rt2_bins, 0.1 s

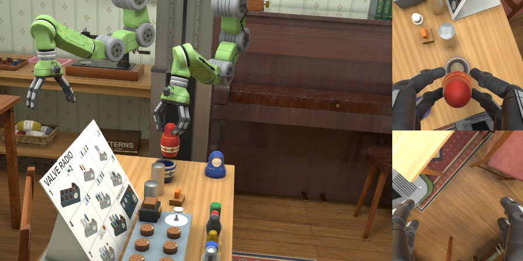R 451 -368 225, 7 9 -99, 75 -66 -1, 126, tips 18 -74 147, 18 74 147, -18 74 147, -18 -74 147. L 477 63 182, 32 -10 -94, -29 -96 0, 36, tips 18 26 146, 18 -26 147, -18 -27 147, -18 27 147. Base. Camera 2008 366 759, -93 -13 -35, -16 99 6

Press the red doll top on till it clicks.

0 128 128 128 128 128 128 0 128 128 128 128 128 128 128 128 128 128 128 128 128 128 128 128 128 128 181 128 128 128 128 128 128 128 128 128 128 128 128 128 128 128
